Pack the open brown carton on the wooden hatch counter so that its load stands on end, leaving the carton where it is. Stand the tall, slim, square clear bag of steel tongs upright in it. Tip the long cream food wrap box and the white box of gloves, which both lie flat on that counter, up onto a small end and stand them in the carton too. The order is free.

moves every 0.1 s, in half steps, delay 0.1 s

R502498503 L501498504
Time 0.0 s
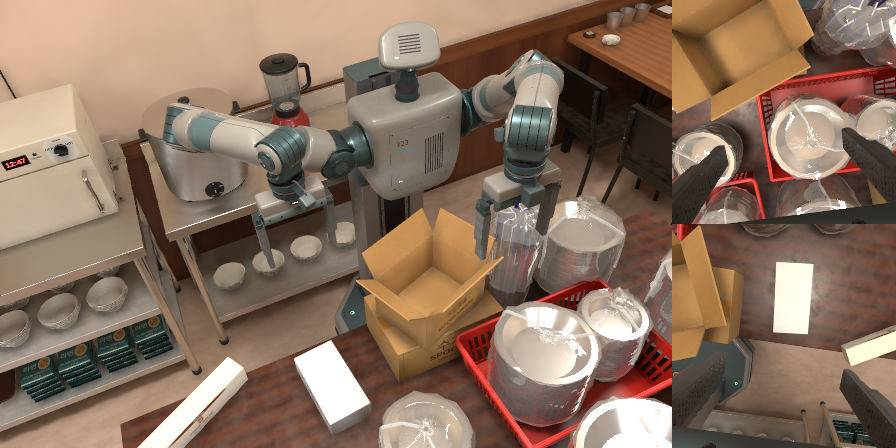C543 R460707451500600500407500462128e401658509 L566698438500600500593500538128e590653517

R503514498496498498500
R505538487489492495500
R508574473481488491500
R510604461474486487500
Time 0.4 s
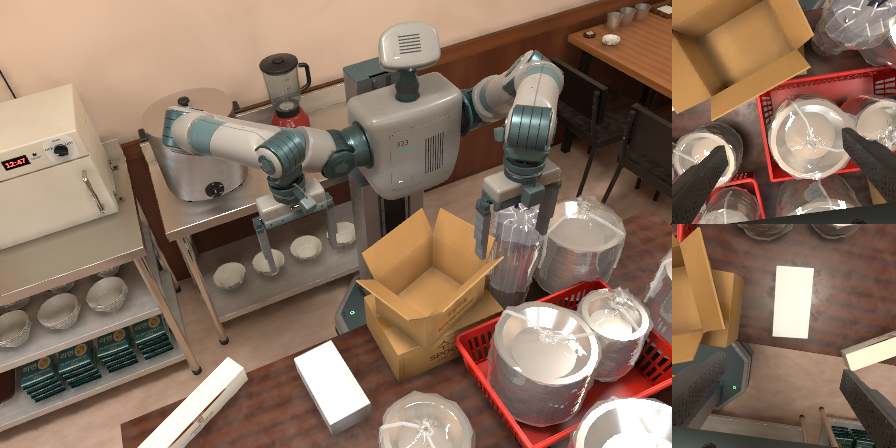C543 R461712449502600495409500459128e398662509 L566698438500600500593500538128e590654517

R514624454467490484500
R515634452466494483500
R519636455463498482500
R520636459465502481500
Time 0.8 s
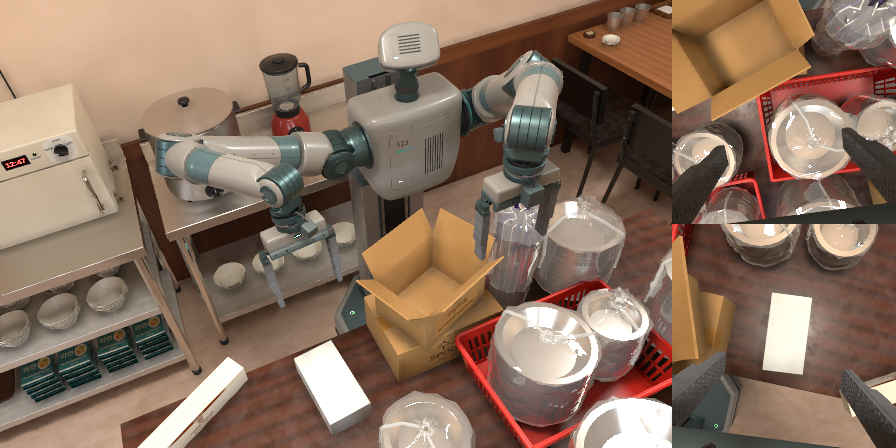C543 R463734441511597478410500455128e389680507 L565698438500600500593500538128e590654517

R519636465463506482500
R516638471463508482500
R512640482466510483500
R507640495466512483500e471730525
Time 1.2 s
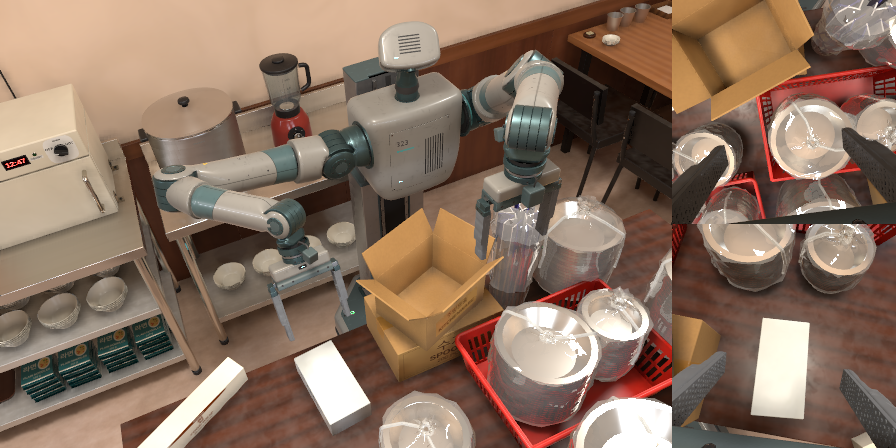C543 R465755435517590460409499458128e382698507 L566698438500600500593500538128e590654517

R496632515470510485500e479740554 Le495506493
R479624537475506488500e487738592
R463608555480500492500e496720630
R451594576487492495500
